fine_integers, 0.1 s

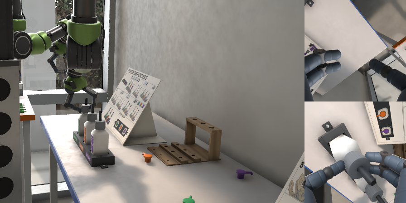R 310 101 128, 28 -28 -92, 66 -64 39, 30, tips 0 -24 128, 12 24 130, -12 23 130. L 367 386 241, 0 0 -100, -34 94 0, 45, tips 0 32 130, 12 -31 131, -12 -31 131. Base. Camera -479 -1051 464, 69 69 -20, 71 -70 5
31019,10076,12844,25439,10696,2129,2968,0,-2358,12791,1152,2350,13024,-1151,2290,13009,36699,38590,24142,5415,-30913,52,4543,0,3175,12951,1151,-3078,13081,-1151,-3078,13081,0,0,0

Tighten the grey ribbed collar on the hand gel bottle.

30831,9955,12783,27305,2503,594,1474,0,-1333,12373,1151,1489,12697,-1151,1388,12610,36686,38572,24145,5416,-30914,52,4520,0,3187,12909,1151,-3075,13010,-1151,-3075,13010,3,-12,-3
